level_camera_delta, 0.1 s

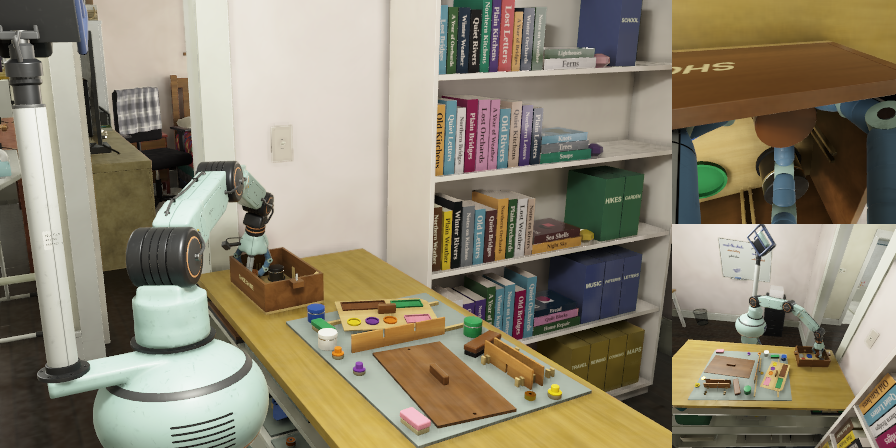R -269 740 2018, -15 96 23, 5 -22 97, 48, tips 0 -33 147, 28 15 147, -27 16 146. Base. Camera 1586, 0 28 96, 100 1 0

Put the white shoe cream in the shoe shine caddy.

R506479494500498500501t500499500i502501500m498501500 B500500500
